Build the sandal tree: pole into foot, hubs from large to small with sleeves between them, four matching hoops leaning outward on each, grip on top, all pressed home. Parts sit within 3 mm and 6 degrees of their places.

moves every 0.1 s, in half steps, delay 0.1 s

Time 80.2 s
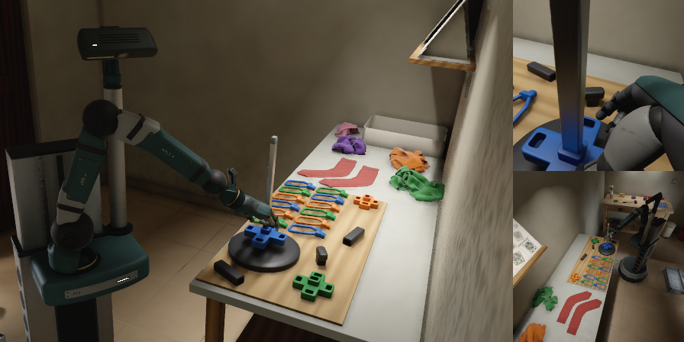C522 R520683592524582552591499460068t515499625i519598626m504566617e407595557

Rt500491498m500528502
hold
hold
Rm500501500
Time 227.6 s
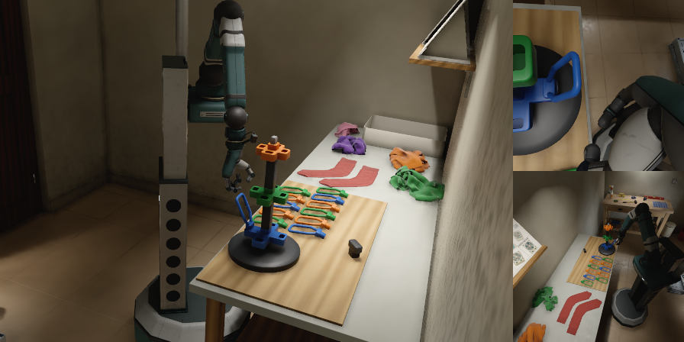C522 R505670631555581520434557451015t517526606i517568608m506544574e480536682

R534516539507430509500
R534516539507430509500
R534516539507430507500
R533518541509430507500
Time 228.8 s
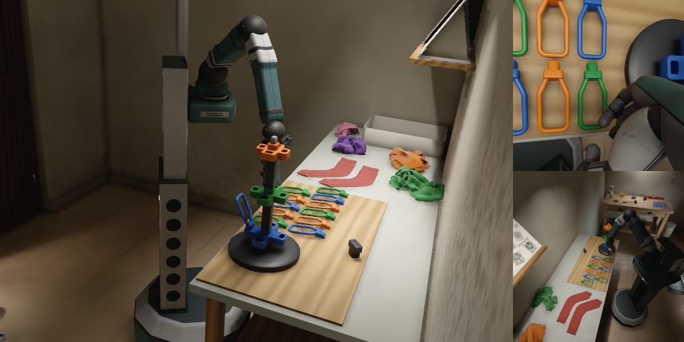C522 R522682660462572558539570440015t517526606i517568608m506544574e503548682

R525520544514432500500
R523520546516432500500
R521518544518432500500
R519518544518432500500
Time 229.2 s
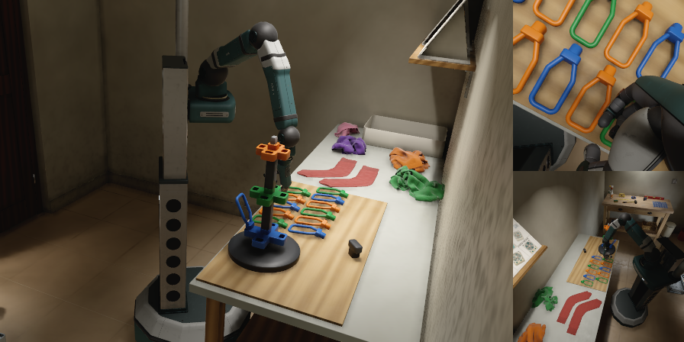C522 R527686669435565539561575476015t517526606i517568608m506544574e512553685

R517520546520432500500
R517520546520434500500
R515518547520434500500
R515516545522434500500
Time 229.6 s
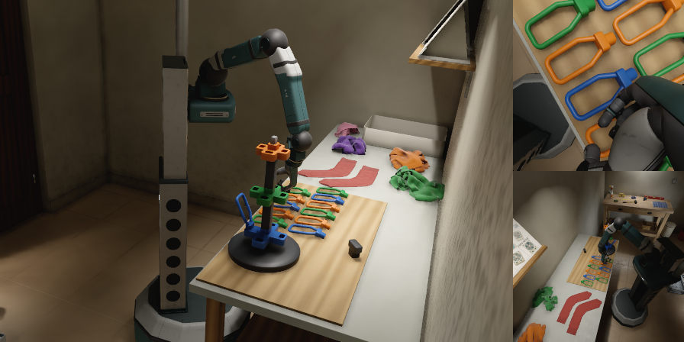C522 R530690679422562511562575520015t517526606i517568608m506544574e522558690

R513518545524432499500
R511518545524434499500
R509516543524434497500
R509516543526434497500
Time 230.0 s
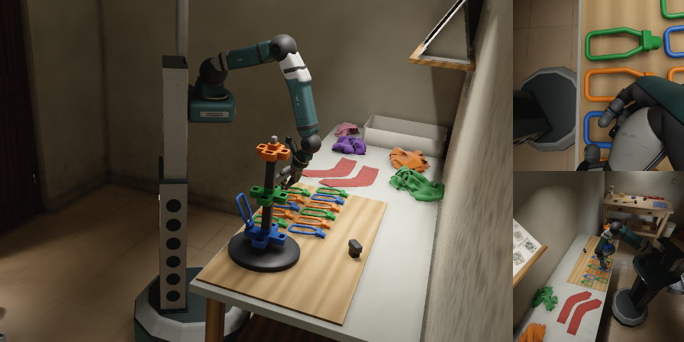C522 R534694688424563482541567561015t517526606i517568608m506544574e530563698

R507516546526436499500
R507516546528436499500
R507516544530436499500
R507514542530436501500
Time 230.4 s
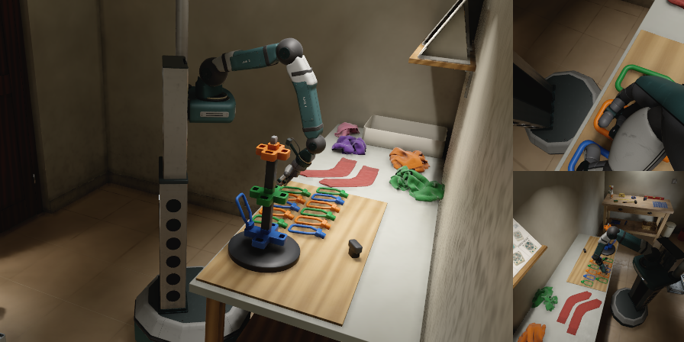C522 R536697698439570461504551586015t517526606i517568608m506544574e536567707

R507514542532438501500
R505514542532438499500
R505514542534438498500
R505514542534438498500
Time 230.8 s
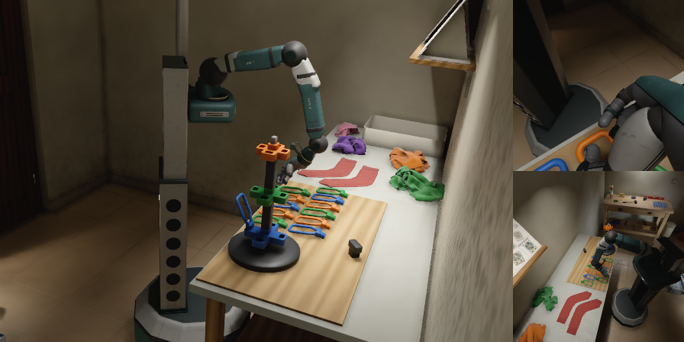C522 R538701707460580455462530587015t517526606i517568608m506544574e541570716

R504514540536438498500
R506512540536438498500
R506512538536440498500
R506516538536442498500
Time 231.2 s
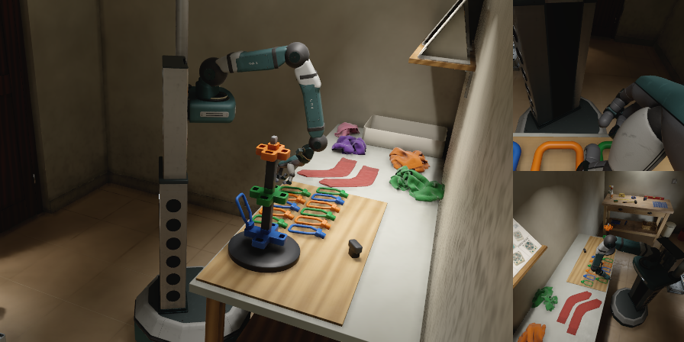C522 R540704717481592465425509566015t517526606i517568608m506544574e544572724

R506518536536444496500
R505518528528456497500
R502518516518474498500
R501512506508488497500
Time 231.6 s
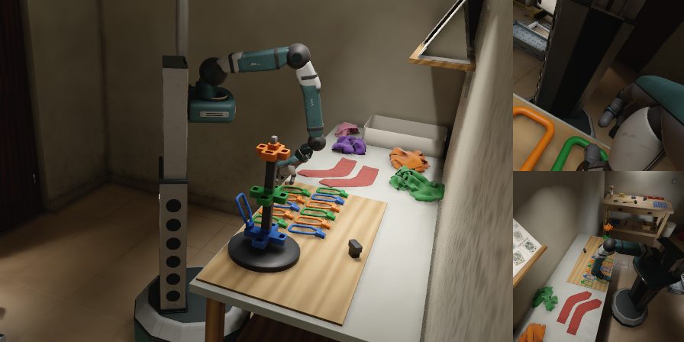C522 R542709723491598480408500539015t517526606i517568608m506544574e545574729

R502504500504496498500
hold
R500500500
R500502500t501505500i501495500
R500512500
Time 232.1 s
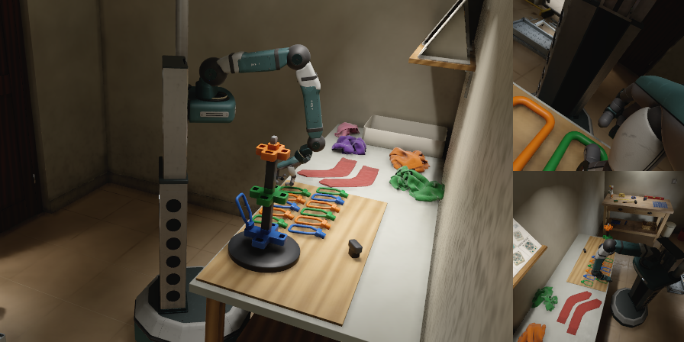C522 R542709724493598482407500537014t517526606i517567608m506544574e545575729

R500524500498502500500t500504500i500495500
R500526500t500502500i500495500
R500520500500500500500i501495500
R498512500t500502500i501495500
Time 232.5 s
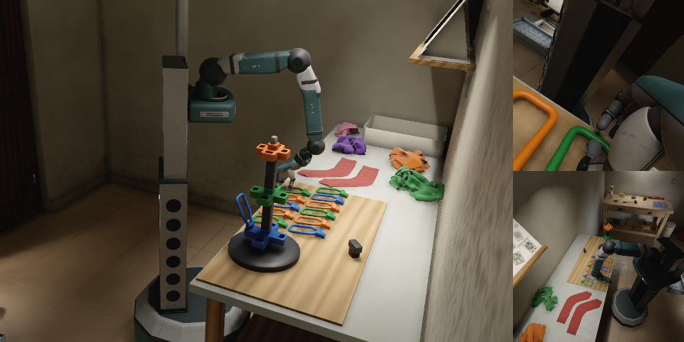C522 R542714724492598481407500538006t518531607i518561608m506544574e546579729

R500506500t500503500i501495500
R500504500t500504500i500495500
Ri499500500
Rt500500499i500499500
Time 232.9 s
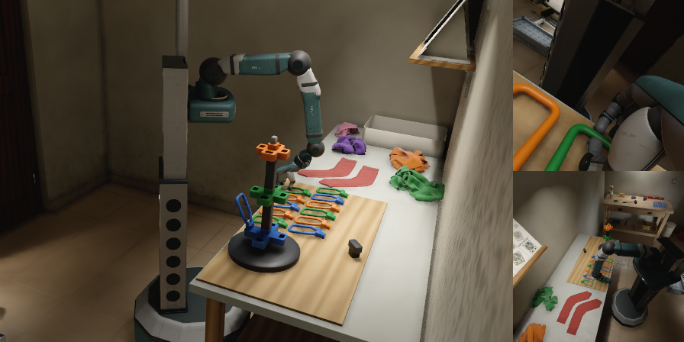C522 R542715724493598481407500538000t518534607i519556608m506544574e547580729

Rt500500498i501497498m500500499
Rt500501498i501495497m500500497
Rt500502499i500496498
Rt500503499i500497499m500500497
Rm500500497
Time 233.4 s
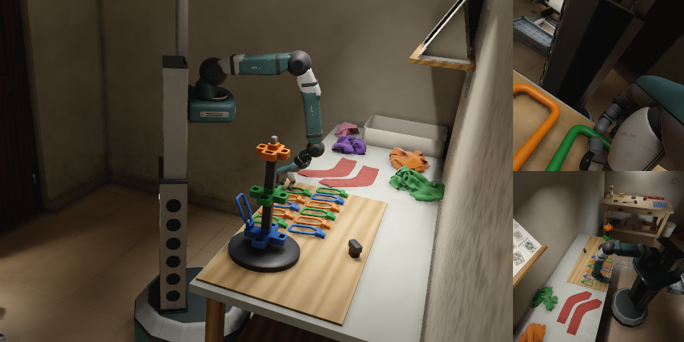C522 R542715724493598481407500538000t518535606i519555607m506544571e547580729

Rt500503499m500500497
R500498500m500500497
R498484500501498488500m500500497
R496468500499496474500
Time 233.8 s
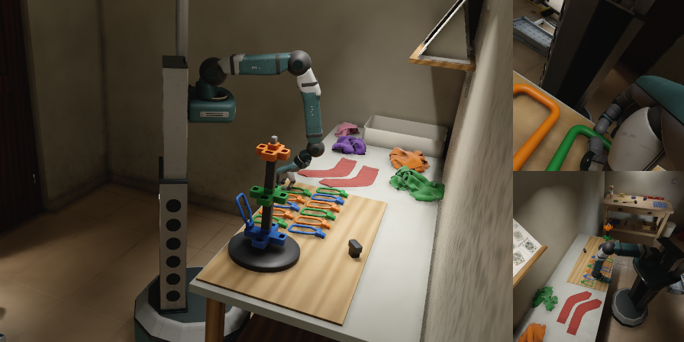C522 R542714724496598481407503537000t518535606i519555608m506544567e546577729

R498452498497496458500i501496498m500501498
R502440496494498446500
R511436493491504439500
R523438491489508437500
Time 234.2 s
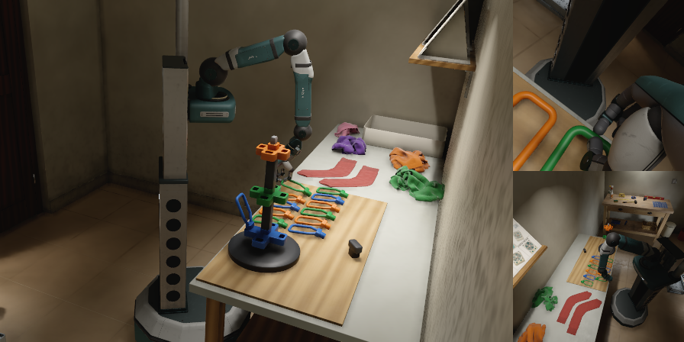C522 R544702723533592477415539536000t518534606i519554608m506545565e538556730

R533442488489512437500
R537448486492512441500
R536458484493508456500
R533470486497504476500
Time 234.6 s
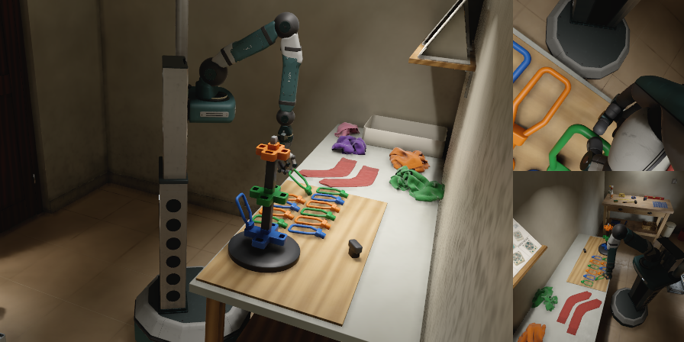C522 R553690719565569468441572538000t518534606i519554608m506545565e530544729

R521484492
R508496497500500498500
hold
R500500500
Rt501505498i501495498m500500499
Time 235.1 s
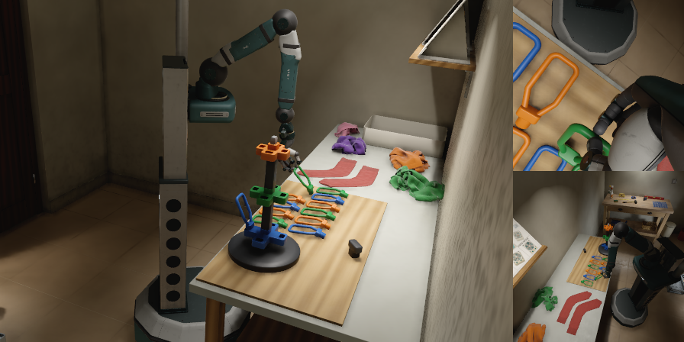C522 R555688718567567467445574538000t518534606i519554608m506545565e529543729

R502500500501500506500t501507497i501493497
R502500500502500514500t501507496m500500499
R502498498502498518500t501508496i501493496m500500499
R502498498502496520500m500500499
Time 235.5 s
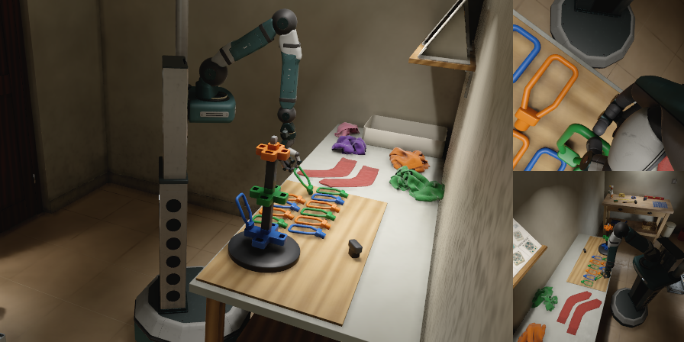C522 R555688718563571468440570538000t518534607i519554608m506545564e529543729

R504498498502496520500
R502496498502498518500
R500486498501502508500
R497472494500512500500
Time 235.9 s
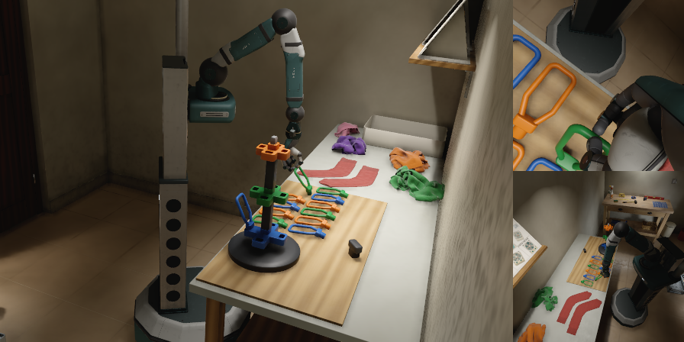C522 R556687718553579471430561538000t518535607i519554608m506545563e528542729

R490468483499532492500
R485472471498552484500
R482476464500562482500
R484478462502566484500
